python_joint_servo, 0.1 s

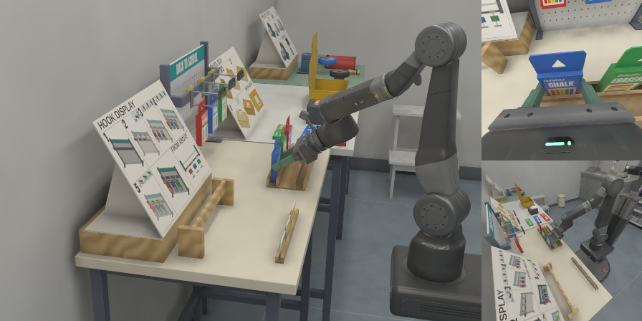R joints 24 14 104 69 22 97, 529 -147 862, 83 2 -56, 2 -100 0, 69. Torso joints 251. Base. Camera 243 1537 1508, 22 -91 -35, -97 -24 1
arm.servo_j([0.416, 0.253, 1.822, 1.209, 0.387, 1.699])
arm.gripper.move(0.069)
torso.move(0.251)
base.move(0.000, 0.000, 0.000)

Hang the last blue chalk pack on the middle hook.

arm.servo_j([0.380, 0.195, 1.790, 0.998, 0.398, 1.943])
arm.gripper.move(0.062)
